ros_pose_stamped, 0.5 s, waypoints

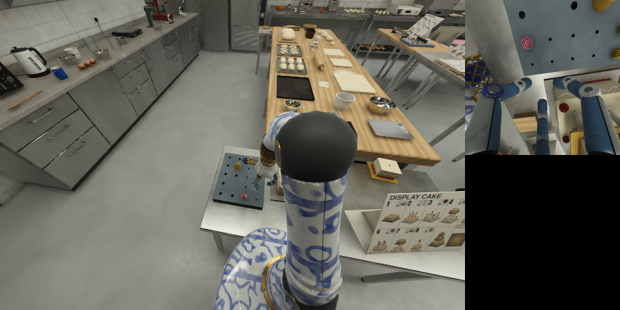R 417 100 169, 0 -1 -100, 79 -62 1, 41, tips 0 -29 146, 24 14 146, -25 14 147. Base. Camera 16 165 800, 64 12 -76, 18 -98 0
pose: {position: {x: 0.4168, y: 0.1001, z: 0.1690}, orientation: {x: 0.899, y: 0.437, z: 0.000, w: 0.005}}
gripper: {position: 0.0407}
thumb: {thumb_x: 0.0000, thumb_y: -0.0285, thumb_z: 0.1463}
index: {index_x: 0.0244, index_y: 0.0139, index_z: 0.1461}
middle: {middle_x: -0.0246, middle_y: 0.0144, middle_z: 0.1468}
base: {forward: 0.0000, left: 0.0000, turn_left: 0.000}

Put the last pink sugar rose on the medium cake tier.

pose: {position: {x: 0.3879, y: 0.1730, z: 0.0748}, orientation: {x: 0.875, y: 0.485, z: -0.002, w: -0.001}}
gripper: {position: 0.0409}
thumb: {thumb_x: 0.0000, thumb_y: -0.0286, thumb_z: 0.1463}
index: {index_x: 0.0241, index_y: 0.0137, index_z: 0.1459}
middle: {middle_x: -0.0245, middle_y: 0.0144, middle_z: 0.1468}
base: {forward: 0.0001, left: 0.0001, turn_left: 0.000}
